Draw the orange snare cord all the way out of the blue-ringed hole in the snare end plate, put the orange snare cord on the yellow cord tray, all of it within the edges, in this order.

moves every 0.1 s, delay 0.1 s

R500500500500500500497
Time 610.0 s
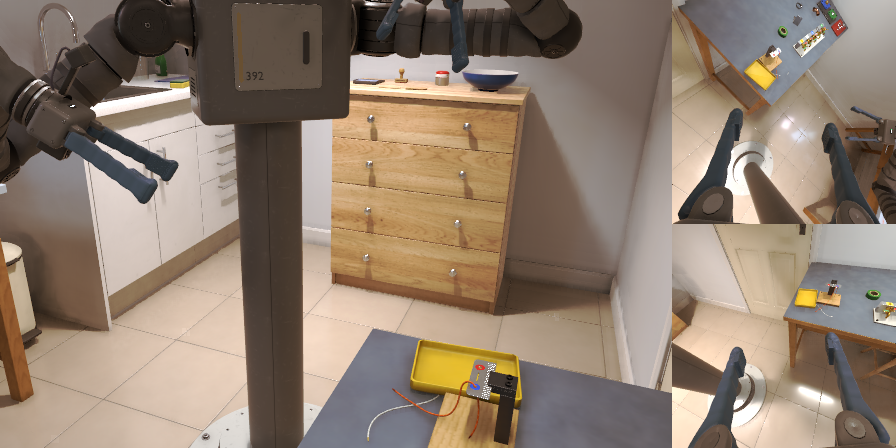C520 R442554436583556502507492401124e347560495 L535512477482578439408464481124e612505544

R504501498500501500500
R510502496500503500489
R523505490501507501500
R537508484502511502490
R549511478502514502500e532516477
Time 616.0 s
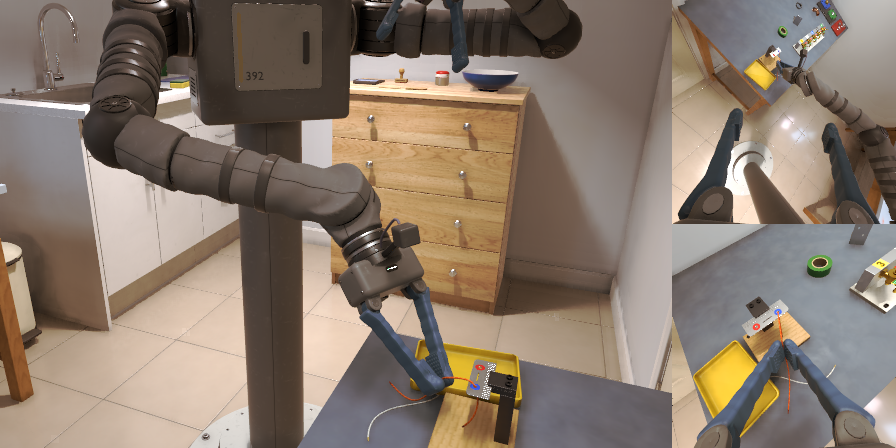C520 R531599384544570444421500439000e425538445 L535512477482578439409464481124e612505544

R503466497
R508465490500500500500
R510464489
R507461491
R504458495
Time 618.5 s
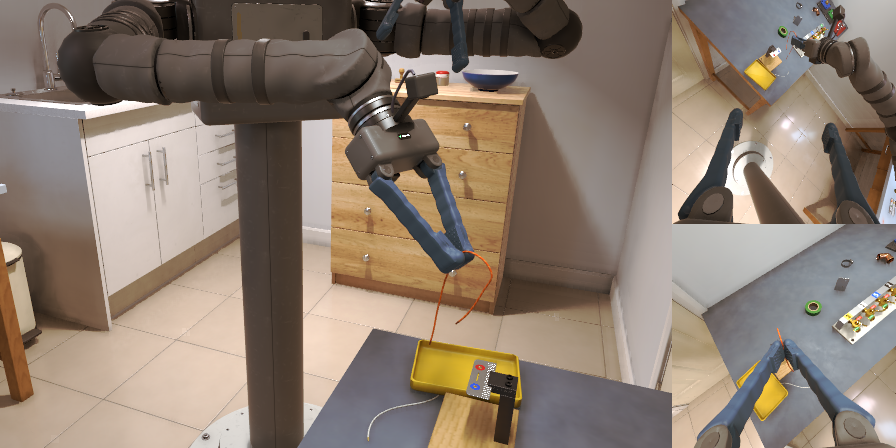C520 R533559382544570444421500439000e423515439 L535512477482578439409464481124e612505544

hold
hold
hold
hold
hold
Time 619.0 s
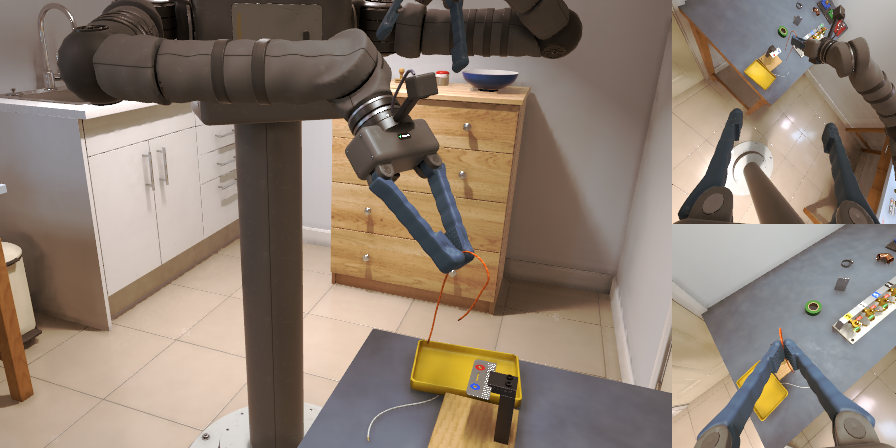C520 R533559382544570444421500439000e423515439 L535512477482578439409464481124e612505544

hold
hold
hold
hold
hold
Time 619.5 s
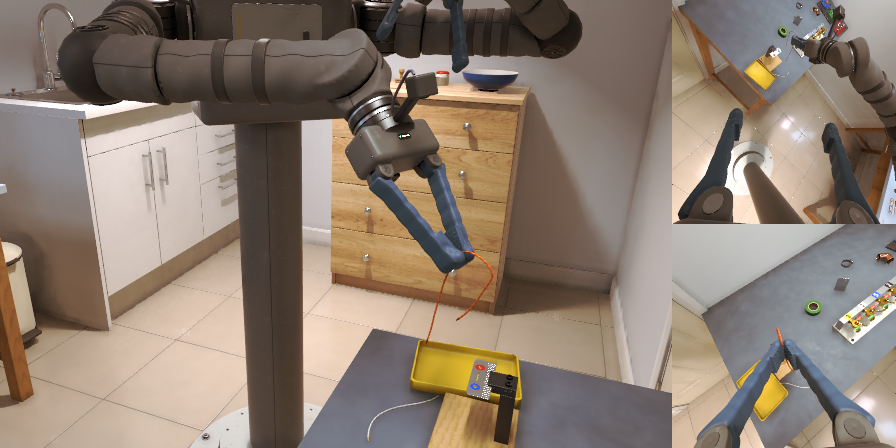C520 R533559382544570444421500439000e423515439 L535512477482578439409464481124e612505544

hold
hold
hold
hold
hold
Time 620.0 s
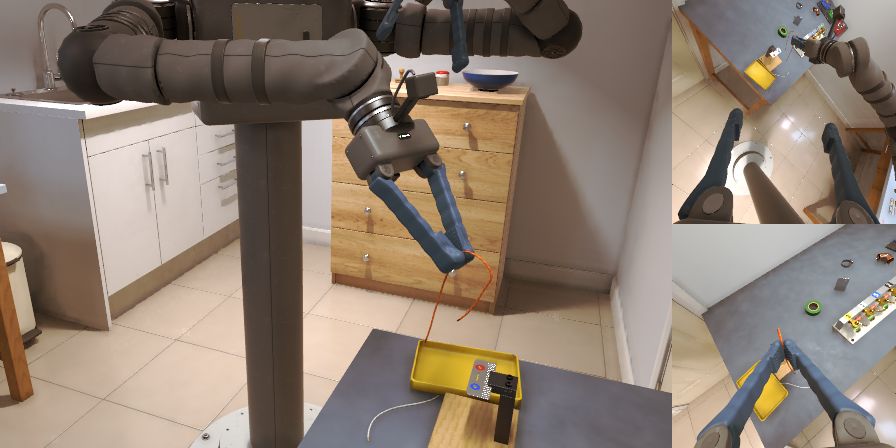C520 R533559382544570444421500439000e423515439 L535512477482578439409464481124e612505544

hold
hold
hold
hold
hold
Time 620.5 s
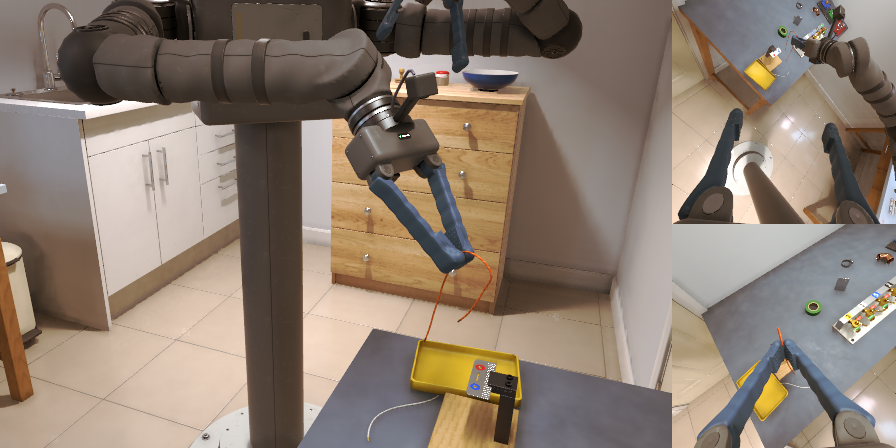C520 R533559382544570444421500439000e423515439 L535512477482578439409464481124e612505544

hold
hold
hold
hold
hold
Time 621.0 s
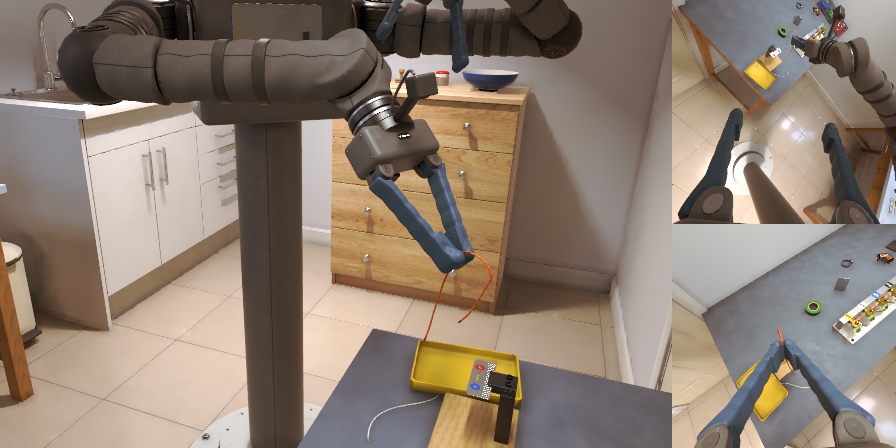C520 R533559382544570444421500439000e423515439 L535512477482578439409464481124e612505544

hold
hold
hold
hold
R503500507500499500500
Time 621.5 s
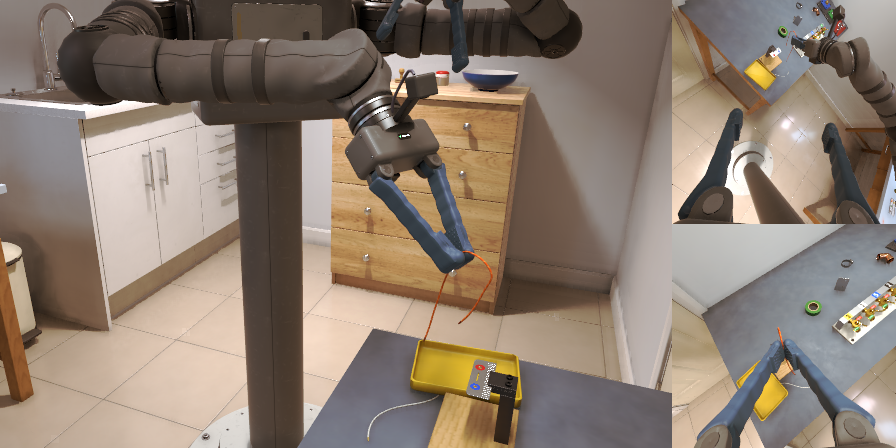C520 R533559382544570444421500439000e423515439 L535512477482578439409464481124e612505544

R505500515500498500500
R510500529501496501500
R513502538501494501500
R514515537501494501500
R510531529501495501500
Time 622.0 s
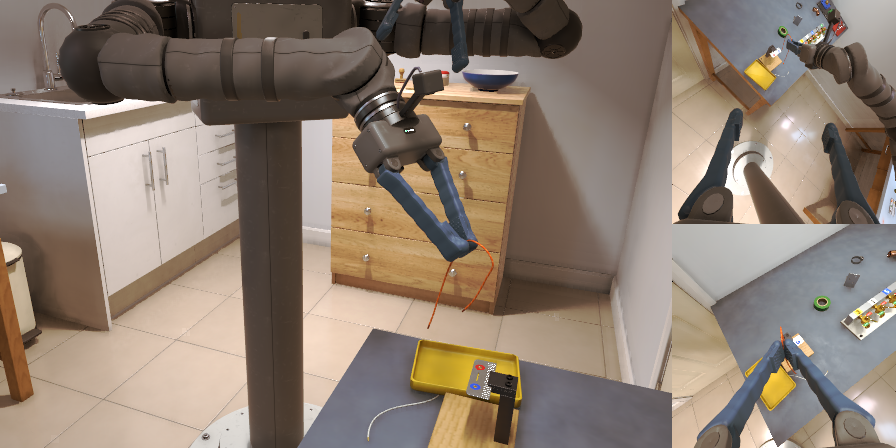C520 R537560393547571447425500434000e424515439 L535512477482578439409464481124e612505544

R506543517
R503544509500497500500
R502542505
R501540503
R501537504
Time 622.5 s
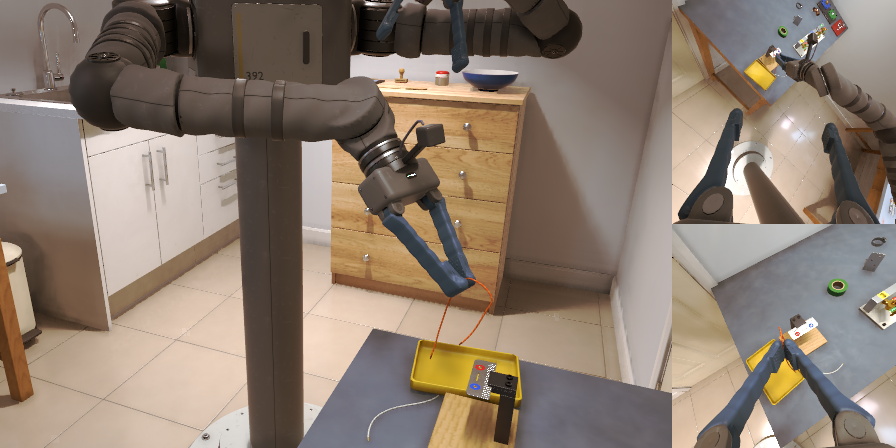C520 R539578398548571449427500431000e425526441 L535512477482578439409464481124e612505544

R502534505
R503531507
R505529510
R507526512
R508525514e510508505
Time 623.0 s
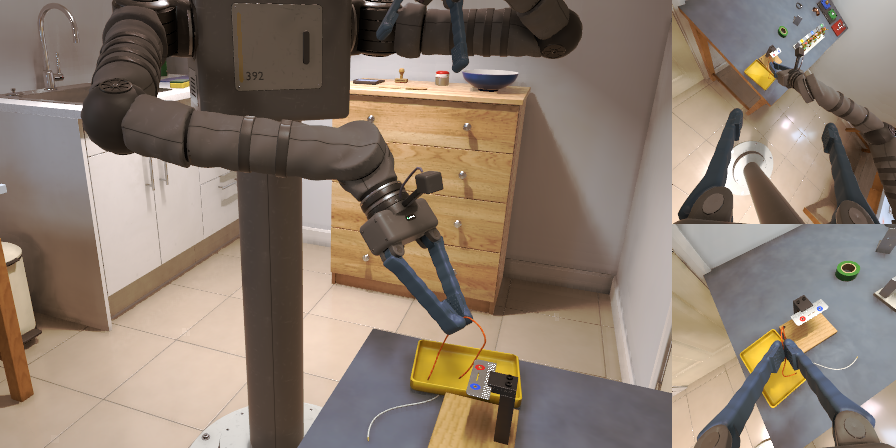C520 R541592401548571449428500431000e427534444 L535512477482578439408464481124e612505544

R508523515e512500503
R508522516e513494501
R507522514e513493501
R506521512e513494501
R505520509e512495502
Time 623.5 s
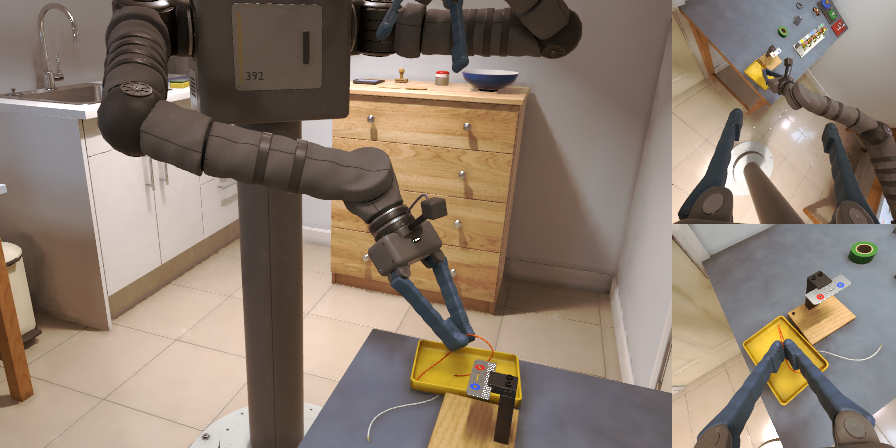C520 R544601407548571449427500431000e433533445 L535512477482578439408464481124e612505544

R503519507e511496502
R503515505e509497502
R502511503e506498501
hold
hold
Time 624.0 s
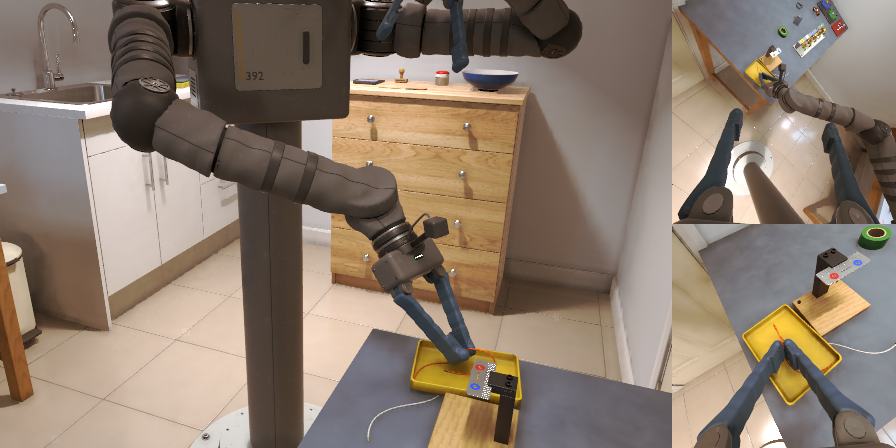C520 R545608409548571449427500431000e436532445 L535512477482578439408464481124e612505544

hold
hold
hold
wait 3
R500500500501500500526
hold
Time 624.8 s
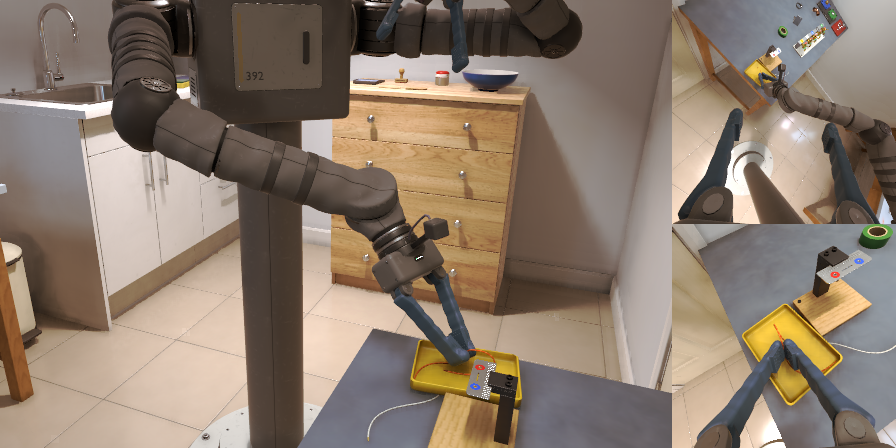C520 R545608409548571449428500431000e436532445 L535512477482578439409464481124e612505544

hold
hold
hold
hold
R499499501
R498497502
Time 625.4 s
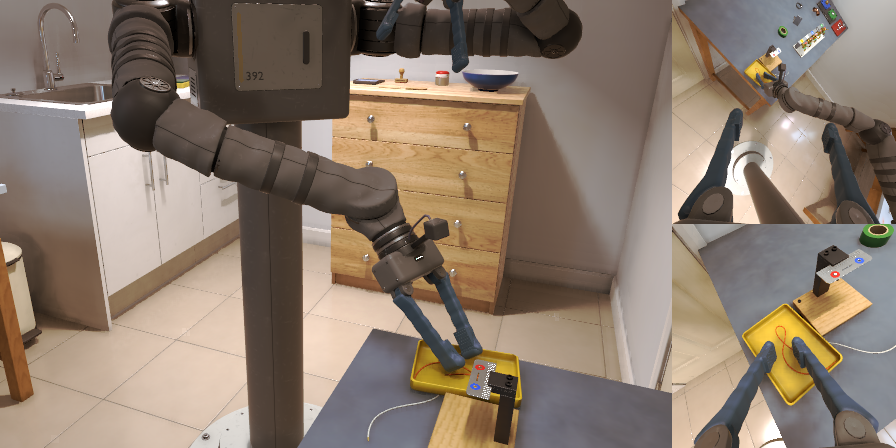C520 R545608409548571449427500431026e436532445 L535512477482578439409464481124e612505544

R495492505
R493486507e494486494
R491479509500500500508e492479492
R489471510
R489464512500500500536
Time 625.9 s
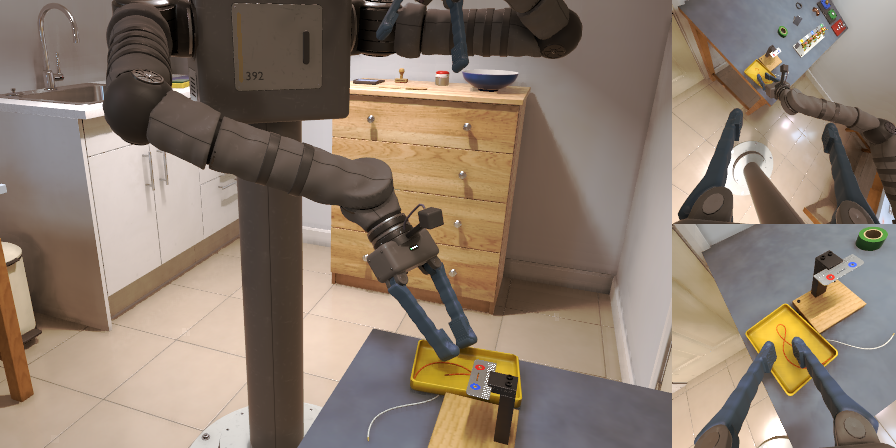C520 R543603411549571449427500431026e434528443 L535512477482578439409464481124e612505544

R488459512
R488456512500500501540
R488455511500500501540
R490460510500500501540
R492470507500500500522e493476496
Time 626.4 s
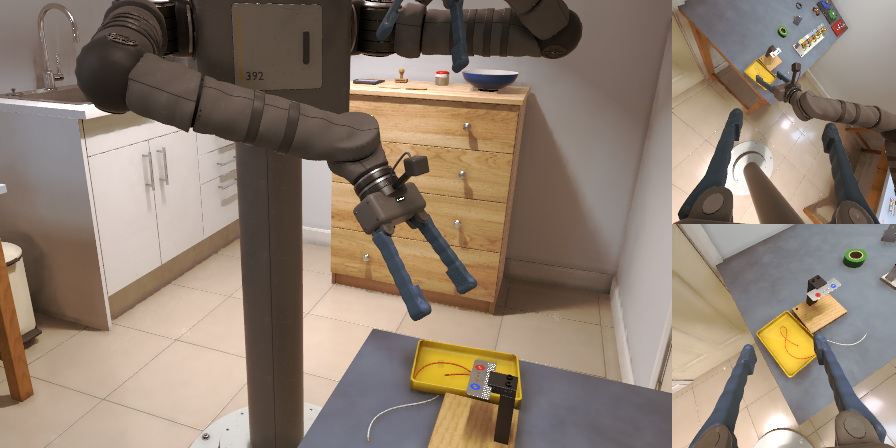C520 R538585417549571449428500431109e427514439 L535512477482578439409464481124e612505544

R495482505e496484498
R498491502
hold
hold
hold
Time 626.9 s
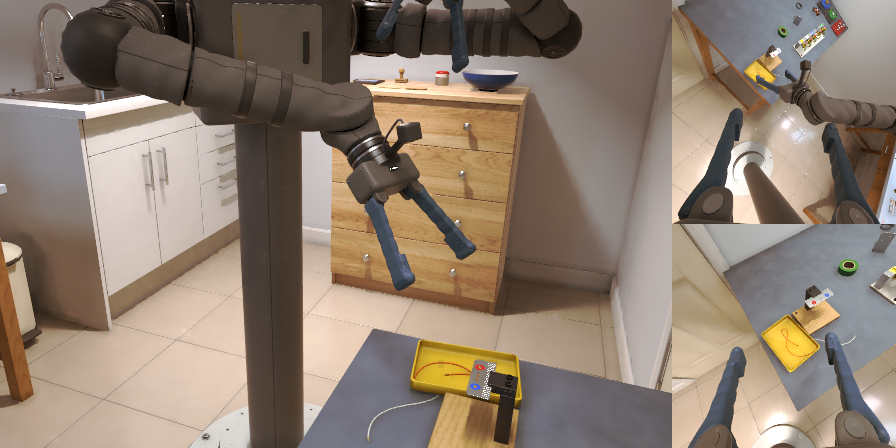C520 R536578418549571449428500431124e425510439 L535512477482578439409464481124e612505544

hold
hold
hold
hold
hold
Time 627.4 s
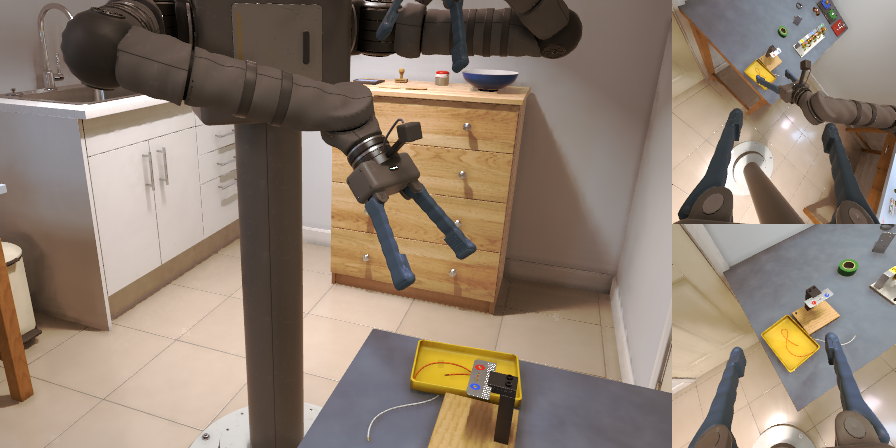C520 R536578418549571449428500431124e425510439 L535512477482578439409464481124e612505544

hold
hold
hold
hold
hold
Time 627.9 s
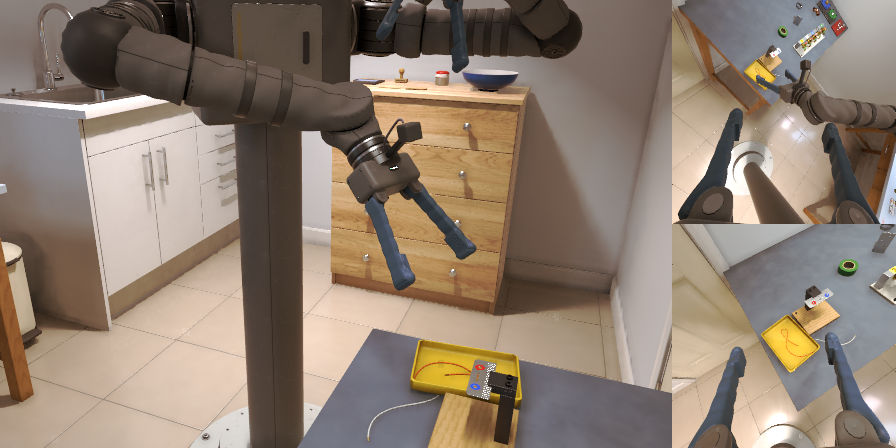C520 R536578418549571449428500431124e425510439 L535512477482578439409464481124e612505544

done
